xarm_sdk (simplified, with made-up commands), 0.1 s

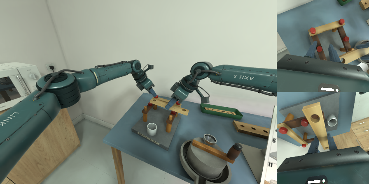R 538 -114 197, 22 39 -90, -87 49 0, 29. L 656 -34 198, 28 -50 -82, -87 -49 0, 40. Base. Camera 119 7 476, 89 7 -45, 8 -100 0
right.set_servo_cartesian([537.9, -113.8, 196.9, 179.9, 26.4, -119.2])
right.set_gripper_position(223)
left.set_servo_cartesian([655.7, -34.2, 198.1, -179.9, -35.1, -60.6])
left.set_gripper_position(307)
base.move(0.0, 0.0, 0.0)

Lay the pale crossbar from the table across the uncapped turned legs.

right.set_servo_cartesian([539.0, -113.4, 196.2, 179.8, 26.2, -119.2])
right.set_gripper_position(6)
left.set_servo_cartesian([656.8, -33.6, 197.1, -180.1, -35.1, -60.5])
base.move(2.1, 0.1, 0.1)
